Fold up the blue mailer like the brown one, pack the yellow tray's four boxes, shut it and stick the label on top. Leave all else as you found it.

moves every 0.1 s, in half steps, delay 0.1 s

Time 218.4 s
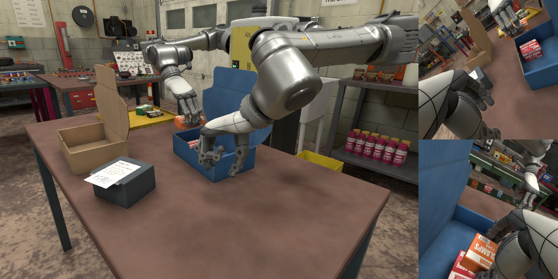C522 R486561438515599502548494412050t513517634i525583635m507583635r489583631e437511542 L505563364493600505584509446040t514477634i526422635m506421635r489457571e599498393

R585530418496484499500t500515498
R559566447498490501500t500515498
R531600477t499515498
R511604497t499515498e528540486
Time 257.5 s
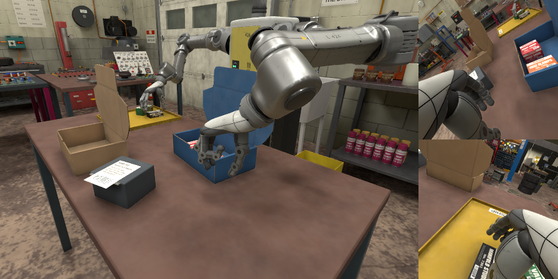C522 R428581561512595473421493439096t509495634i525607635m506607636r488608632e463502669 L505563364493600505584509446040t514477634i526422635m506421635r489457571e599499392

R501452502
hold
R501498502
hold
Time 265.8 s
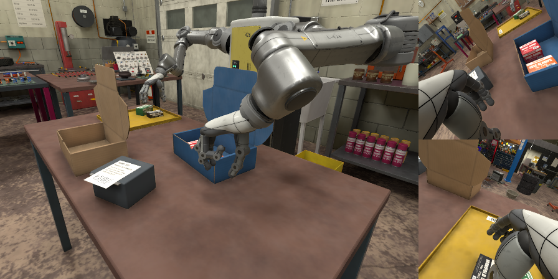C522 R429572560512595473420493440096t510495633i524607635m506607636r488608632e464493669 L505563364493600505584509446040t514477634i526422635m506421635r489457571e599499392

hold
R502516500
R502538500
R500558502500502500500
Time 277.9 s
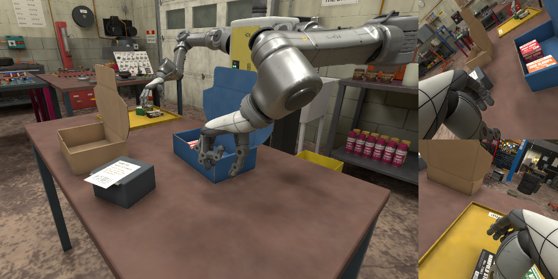C522 R428579560512595473421493440096t510495633i524607635m506607636r488608632e463499668 L505563364493600505584509446040t514477634i526422635m506421635r489457571e599499392

R501546502
R502524500
hold
hold
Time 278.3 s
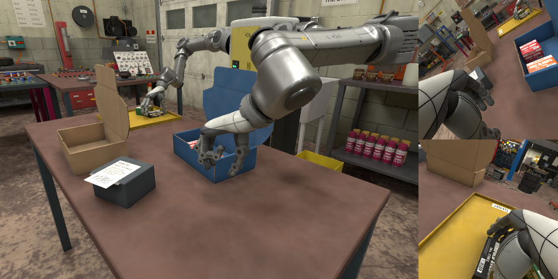C522 R429589560512595473421493440096t510495633i524607635m506607636r488608632e463508668 L505563364493600505584509446040t514477634i526422635m506421635r489457571e599499392

hold
R501466502
R501434502
R501420502
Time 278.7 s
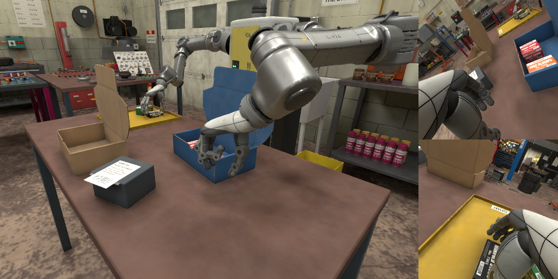C522 R428585560512595472420493440096t510495633i524607635m506607636r488608632e463506668 L505563364493600505584509446040t514477634i526422635m506421635r489457571e599499392

R501426502e500430500
R500452502
hold
R501498502
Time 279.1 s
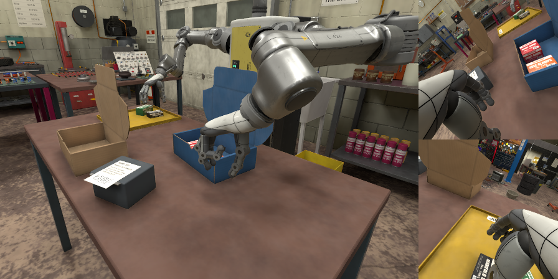C522 R428573560512595473420493440096t510495633i524607635m506607636r488608632e463493669 L506563364493600505584509446040t514477634i526422635m506421635r489457571e599498392

hold
R501502502
R502516500
R502534500
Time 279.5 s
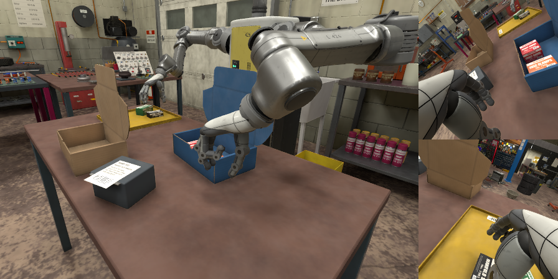C522 R428573560512595473421493440096t510495633i524607635m506607636r488608632e463493669 L505563364493600505584509446040t514477634i526422635m506421635r489457571e599498392

R501554502
R501564502
R501558502
R501544502
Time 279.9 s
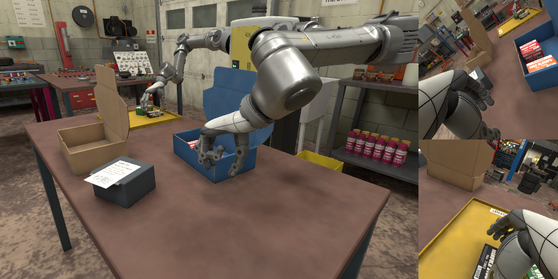C522 R429585560512595472421493440096t510495633i524607635m506607636r488608632e462502668 L505563364493600505584509446040t514477634i526422635m506421635r489457571e599499392

R501524502
hold
R502500500
hold
hold
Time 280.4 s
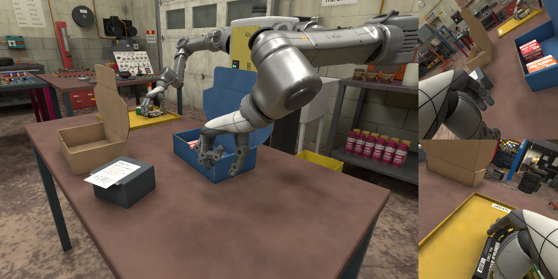C522 R429589560512595473420493440096t510495633i524607635m506607636r488608632e463508668 L505563364493600505584509446040t514477634i526422635m506421635r489457571e599498392

hold
R501466502
R501434502
R501420502
R502426500
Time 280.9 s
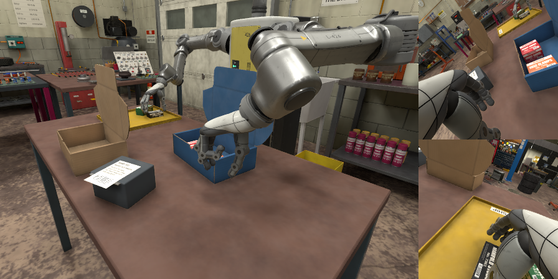C522 R428583560512595472420493440096t510495633i524607635m506607636r488608632e463502668 L505563364493600505584509446040t514477634i526422635m506421635r489457571e599498392

R500452500
hold
R501498502
hold
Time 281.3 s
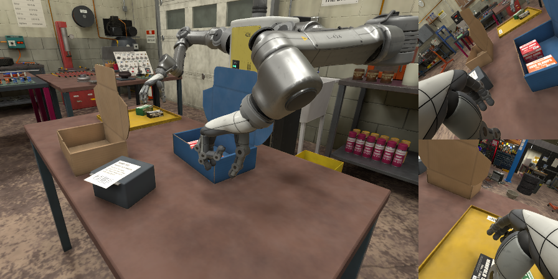C522 R428573560512595473420493440096t510495633i524607635m506607636r488608632e463493669 L506563364493600505584509446040t514477634i526422635m506421635r489457571e599499392

R501502502
R501516502
R501534502
R501552502
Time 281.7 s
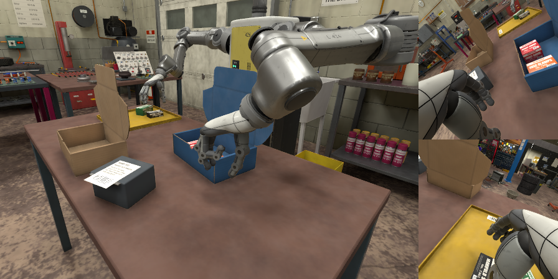C522 R429574560512595473421493440096t510495633i524607635m506607636r488608632e463495669 L505563364493600505584509446040t514477634i526422635m506421635r489457571e599498392

R500562502e490548491
R501558502e494548492
R502546500
R503524503
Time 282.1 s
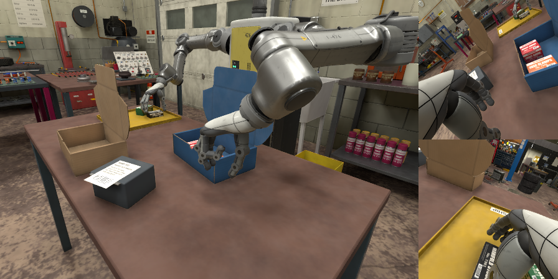C522 R428586560512595472421493440096t510495633i524607635m506607636r488608632e462504668 L505563364493600505584509446040t514477634i526422635m506421635r489457571e599499392

R501508502
hold
hold
R501466502
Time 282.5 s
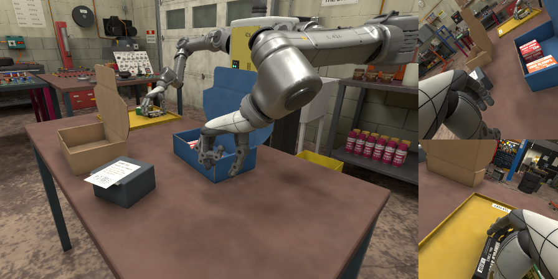C522 R429589560512595473421493440096t510495633i524607635m506607636r488608632e463507668 L505563364493600505584509446040t514477634i526422635m506421635r489457571e599499392

R501434502
R502418500
R502426500
R501452502
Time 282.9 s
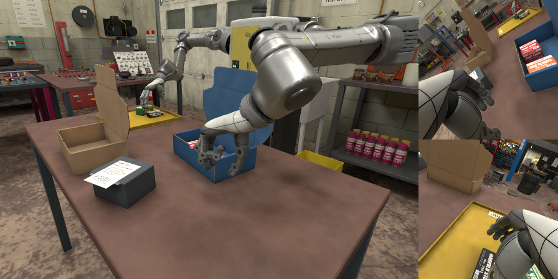C522 R429577560512595473420493440096t510495633i524607635m506607636r488608632e463498669 L505563364493600505584509446040t514477634i526422635m506421635r489457571e599499392

hold
hold
hold
hold
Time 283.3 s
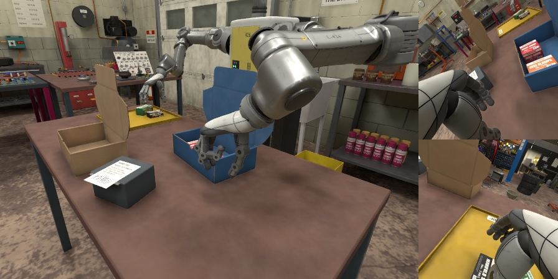C522 R429573560512595473420493440096t510495633i524607635m506607636r488608632e463493669 L505563364493600505584509446040t514477634i526422635m506421635r489457571e599499392

R502516500
R500536500
R500554502
R501564502
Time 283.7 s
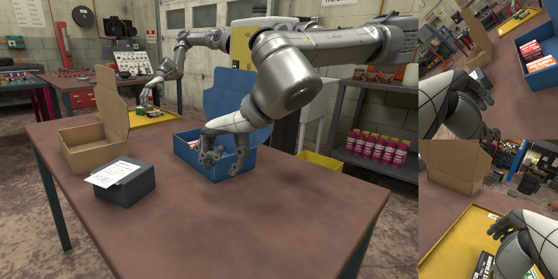C522 R428578560512595473420493440096t510495633i524607635m506607636r488608632e463496669 L505563364493600505584509446040t514477634i526422635m506421635r489457571e599499392

R501558502
R501544502e494538490
R501524502
hold
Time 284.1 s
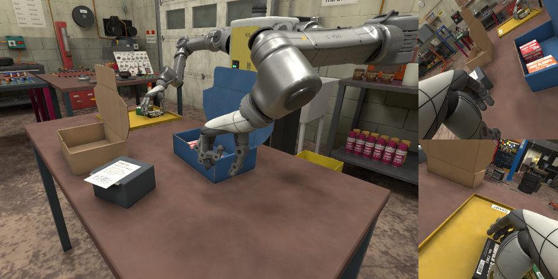C522 R428589560512595473420493440096t510495633i524607635m506607636r488608632e462506668 L505563364493600505584509446040t514477634i526422635m506421635r489457571e599499392

hold
R502498500
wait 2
R501466502
R501434502
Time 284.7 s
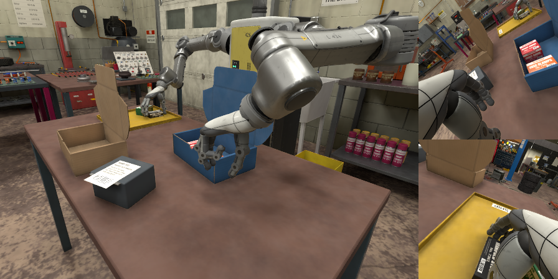C522 R429589560512595473420493440096t510495633i524607635m506607636r488608632e462507668 L505563364493600505584509446040t514477634i526422635m506421635r489457571e599499392

R500418502
R502426500
R502452500
hold
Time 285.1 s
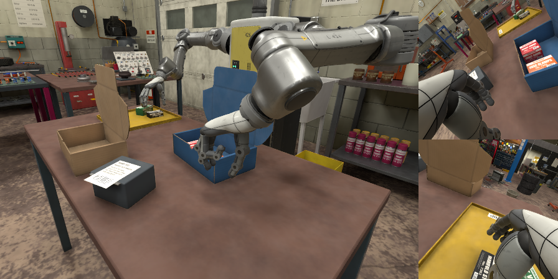C522 R428575560512595473420493440096t510495633i524607635m506607636r488608632e463495669 L505563364493600505584509446040t514477634i526422635m506421635r489457571e599499392

hold
hold
hold
R501516502
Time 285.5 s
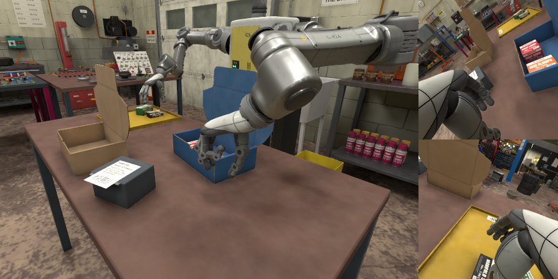C522 R428573560512595473420493440096t510495633i524607635m506607636r488608632e463493669 L505563364493600505584509446040t514477634i526422635m506421635r489457571e599499392

R501536502
R501554502
R501564502
R501558502
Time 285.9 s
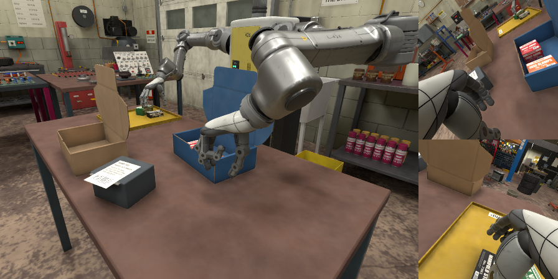C522 R429579560512595473421493440096t510495633i524607635m506607636r488608632e463499668 L505563364493600505584509446040t514477634i526422635m506421635r489457571e599499392

R501546502500502500500
R501524502
R501508502
hold
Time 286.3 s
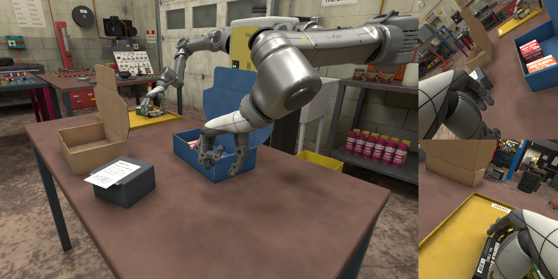C522 R429589560512595473420493440096t510495633i524607635m506607636r488608632e463508668 L505563364493600505584509446040t514477634i526422635m506421635r489457571e599499392

hold
R500466500e494464500
R500434500
R501420502
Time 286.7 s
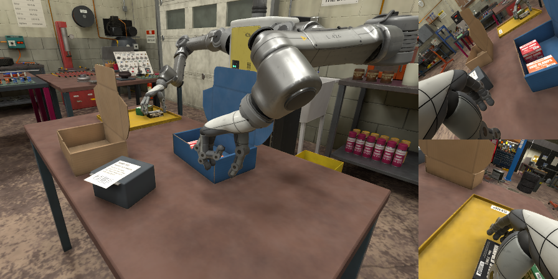C522 R428585560512595472420493440096t510495633i524607635m506607636r488608632e462506668 L505563364493600505584509446040t514477634i526422635m506421635r489457571e599499392

R503426503
R501452502
hold
R500498502
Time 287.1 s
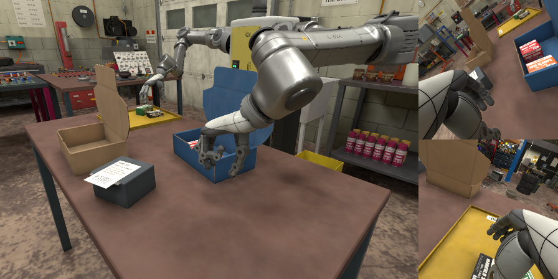C522 R429573560512595473420493440096t510495633i524607635m506607636r488608632e463493669 L506563364493600505584509446040t514477634i526422635m506421635r489457571e599498392

hold
R501502502
R503516503
R502534500500498500500
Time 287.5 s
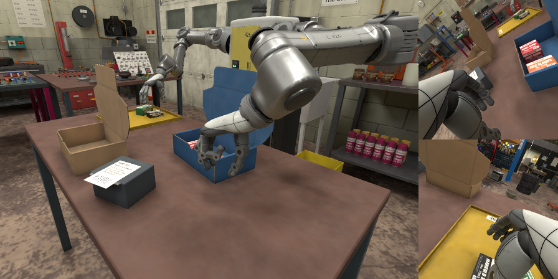C522 R428573560512595473420493440096t510495633i524607635m506607636r488608632e463493669 L505563364493600505584509446040t514477634i526422635m506421635r489457571e599498392

R500552500
R500562502
R501560502
R503546503
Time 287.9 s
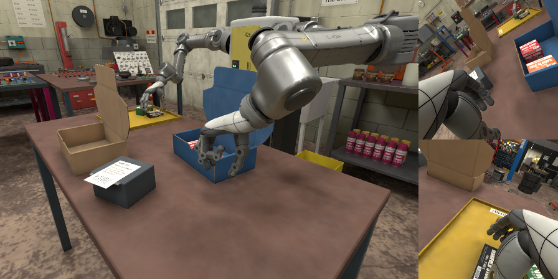C522 R428585560513595473421493440096t510495633i524607635m506607636r488608632e462502668 L505563364493600505584509446040t514477634i526422635m506421635r489457571e599499392

R503524503
R501508502
hold
hold
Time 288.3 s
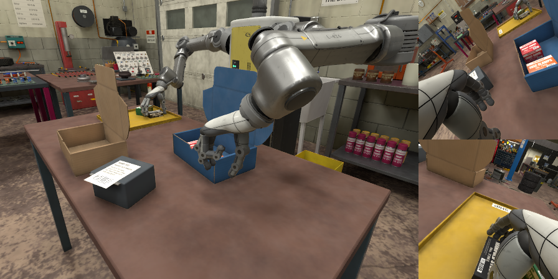C522 R428589560512595473421493440096t510495633i524607635m506607636r488608632e463507668 L505563364493600505584509446040t514477634i526422635m506421635r489457571e599498392

R501464502
R501430502
R501414502
R502422500
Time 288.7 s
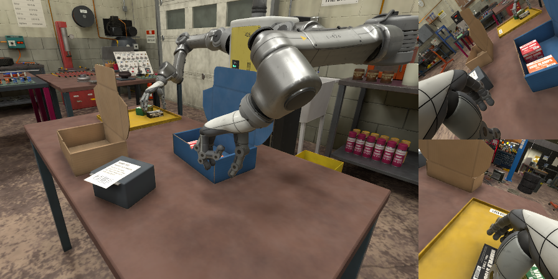C522 R428580560512595473420493440096t510495633i524607635m506607636r488608632e463502668 L505563364493600505584509446040t514477634i526422635m506421635r489457571e599498392

R502450500
hold
R500498502
hold
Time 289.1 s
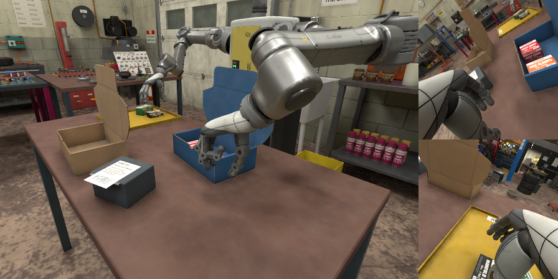C522 R429572560512595473420493440096t510495633i524607635m506607636r488608632e463492669 L505563364493600505584509446040t514477634i526422635m506421635r489457571e599499392

R501502502
R501516502e493510494
R501536502
R500556502
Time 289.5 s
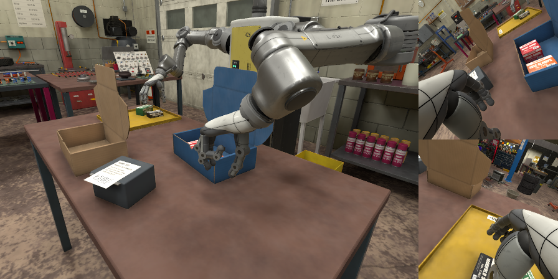C522 R428574560512595473421493440096t510495633i524607635m506607636r488608632e463493669 L505563364493600505584509446040t514477634i526422635m506421635r489457571e599498392

R501568502
R501562502
R501548502
R502524500
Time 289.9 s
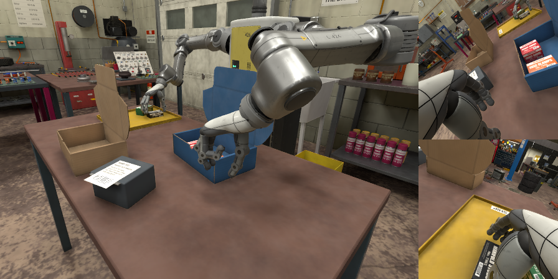C522 R428587560513595473421493440096t510495633i524607635m506607636r488608632e462504668 L505563364493600505584509446040t514477634i526422635m506421635r489457571e599499392

hold
hold
R501498502
R501494502
R500468502
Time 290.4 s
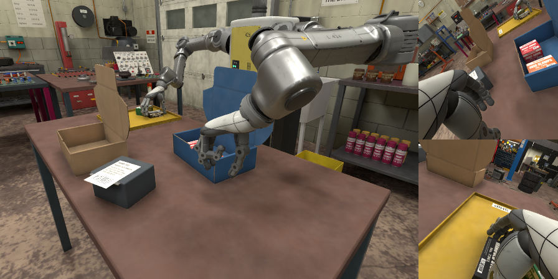C522 R428589560513595473421493440096t510495633i524607635m506607636r488608632e462507668 L505563364493600505584509446040t514477634i526422635m506421635r489457571e599499392

R500438502
R501422502
R504424501
R502452500
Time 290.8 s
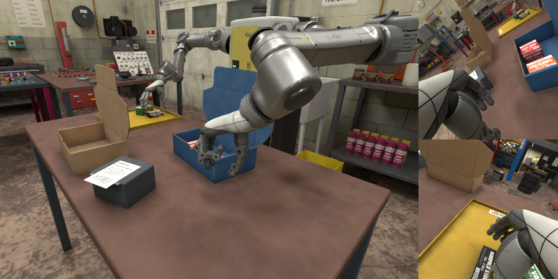C522 R428579560512595473420493440096t510495633i524607635m506607636r488608632e463498668 L505563364493600505584509446040t514477634i526422635m506421635r489457571e599498392

R501482502
hold
hold
R500516502m500501499
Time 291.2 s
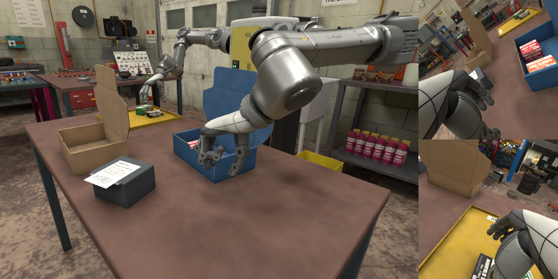C522 R428573560512595473421493440096t510495633i524607635m506607636r488608632e463493669 L505563364493600505584509446040t514477634i526422635m506421635r489457571e599499392

R500536500
R500554500
R501562502e492552492
R501558502e494548492
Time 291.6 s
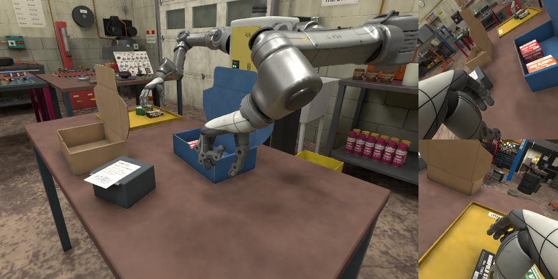C522 R428579560513595473421493440096t510495633i524607635m506607635r488608632e462499668 L505563364493600505584509446040t514477634i526422635m506421635r489457571e599499392

R501546502e496540493
R501526502
hold
hold
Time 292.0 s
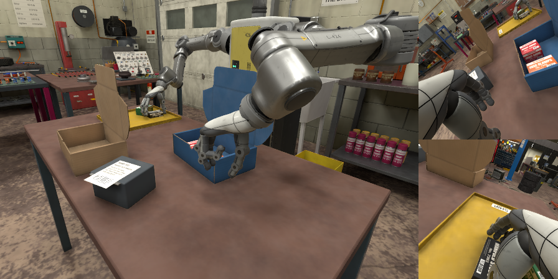C522 R428589560513595473421493440096t510495633i524607635m506608635r488608632e462507667 L505563364493600505584509446040t514477634i526422635m506421635r489457571e599499392

hold
R502466500
R502434500
R501420502
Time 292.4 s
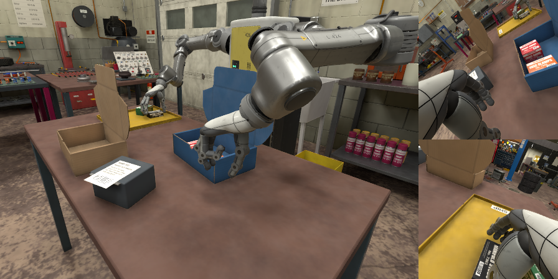C522 R428585560513595473421493440096t510495633i524607635m506608635r488608632e462505667 L505563364493600505584509446040t514477634i526422635m506421635r489457571e599499392

R501426502
R501452502
hold
R500498502
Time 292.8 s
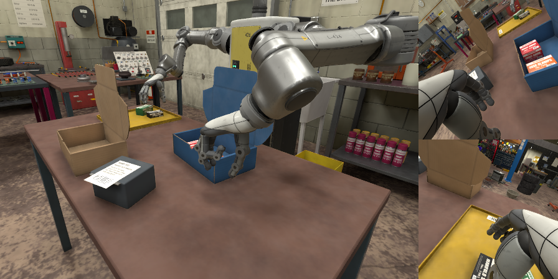C522 R428573560512595473420493440096t510495633i524607635m506608635r488608632e463493668 L506563364493600505584509446040t514477634i526422635m506421635r489457571e599499392

hold
R501502502
R502516500
R502534500
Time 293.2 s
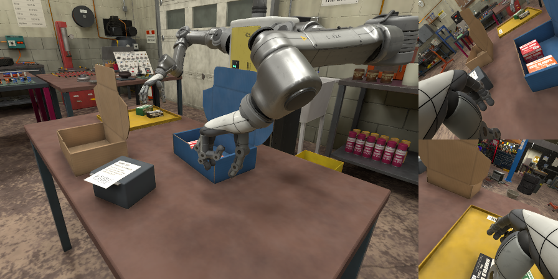C522 R428573560513595473421493440096t510495633i524607635m506608635r488608632e463493668 L505563364493600505584509446040t514477634i526422635m506421635r489457571e599499392

R501552502
R501562502
R501558502500502500500
R501546502
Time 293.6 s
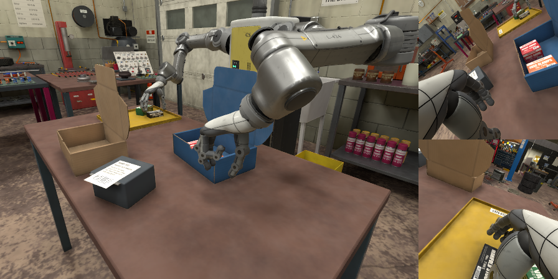C522 R428585560513595473420493440096t510495633i524607635m506608635r488608632e462502668 L505563364493600505584509446040t514477634i526422635m506421635r489457571e599499392

R502524500
hold
R502500500
hold
hold
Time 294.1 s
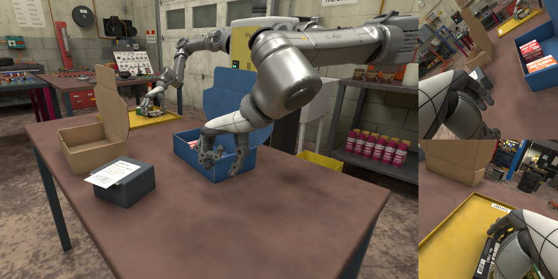C522 R428589560512595473420493440096t510495633i524607635m506608635r488608632e462508667 L505563364493600505584509446040t514477634i526422635m506421635r489457571e599499392

hold
R501466502
R501434502e496440501
R501418502e499426504
R501424502e503434503
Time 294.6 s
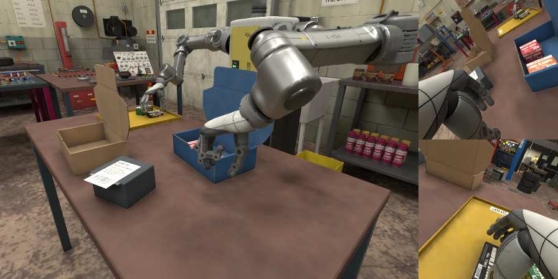C522 R428583560512595473420493440096t510495633i524607635m506608635r488608632e462502668 L505563364493600505584509446040t514477634i526422635m506421635r489457571e599498392

R501452502e502460499
hold
hold
hold
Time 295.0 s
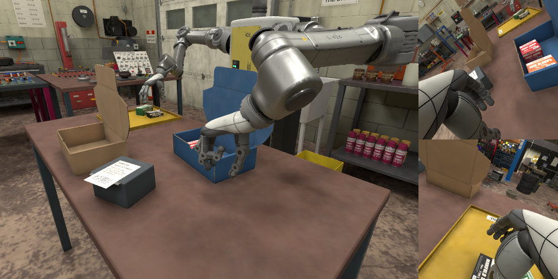C522 R428573560512595473420493440096t510495633i524607635m506608635r488608632e463492668 L506563364493600505584509446040t514477634i526422635m506421635r489457571e599499392

R501516502
R502536500
R500554500
R500564502
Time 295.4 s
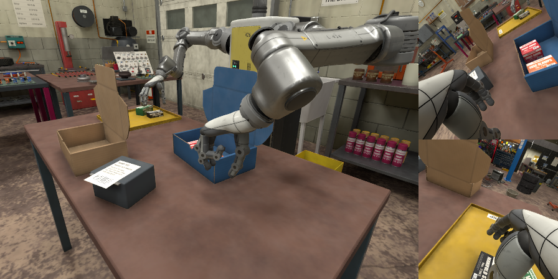C522 R428576560512595473420493440096t510495633i524607635m506608635r488608632e462496668 L505563364493600505584509446040t514477634i526422635m506421635r489457571e599499392

R501558502
R501546502
R502524500
R501508502
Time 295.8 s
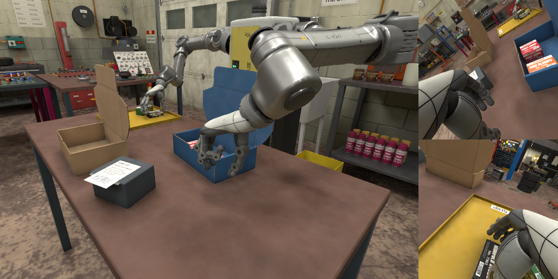C522 R428588560513595473420493440096t510495633i524607635m506608635r488608632e462506667 L505563364493600505584509446040t514477634i526422635m506421635r489457571e599499392

hold
hold
R502466500
R501434502
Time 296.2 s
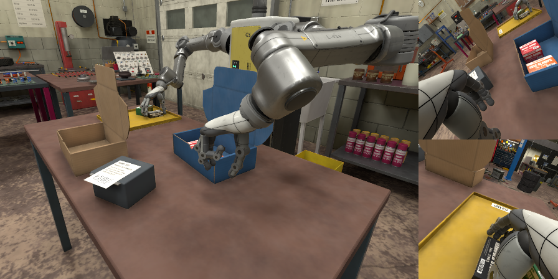C522 R428589560513595473420493440096t510495633i524607635m506608635r488608632e462507667 L505563364493600505584509446040t514477634i526422635m506421635r489457571e599499392

R501420502
R502426500
R502452500
R501482502
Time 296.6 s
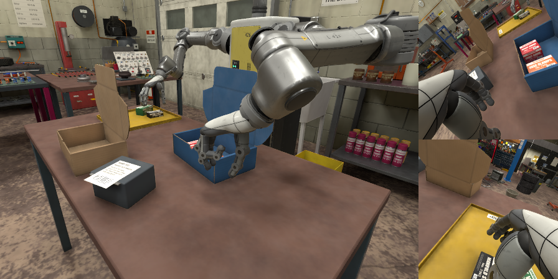C522 R428574560512595473420493440096t510495633i524607635m506608635r488608632e463495668 L505563364493600505584509446040t514477634i526422635m506421635r489457571e599499392

R501498502498498500500
hold
hold
R501516502
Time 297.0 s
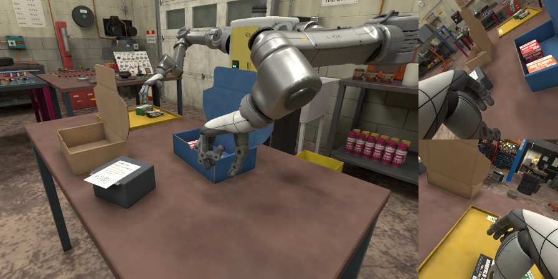C522 R428573560513595472421493440096t510495633i524607635m506608635r488608632e463493669 L505563364493600505584509446040t514477634i526422635m506421635r489457571e599499392

R500536502e491528496
R500554502e490542491
R501562502
R501558502
